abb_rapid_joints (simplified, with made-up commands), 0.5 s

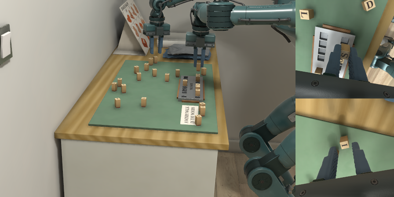R joints 95 29 -116 55 -72 72 86, 605 -270 64, 1 1 -100, -90 -44 -1, 27. L joints 87 5 -96 89 87 -84 -6, 415 -54 78, 0 1 -100, -100 -1 0, 15. Torso joints 248. Base. Camera 434 1583 562, 10 -93 -36, -99 -12 2
T_ROB_R: MoveAbsJ [95.0,29.4,-116.5,55.4,-71.5,72.3,86.1], v10, fine, tool0;
T_ROB_R: g_MoveTo 26.9;
T_ROB_L: MoveAbsJ [87.4,5.5,-96.3,88.7,87.3,-83.6,-6.1], v10, fine, tool0;
T_ROB_L: g_MoveTo 14.9;
Set_torso [248.1];
Set_base [0.0,0.0,0.0];

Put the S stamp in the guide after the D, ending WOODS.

T_ROB_R: MoveAbsJ [93.0,28.9,-116.5,54.3,-72.0,70.7,85.2], v40, fine, tool0;
T_ROB_L: MoveAbsJ [84.2,5.2,-98.4,87.5,84.3,-81.1,-6.5], v80, fine, tool0;
T_ROB_L: g_MoveTo 11.0;
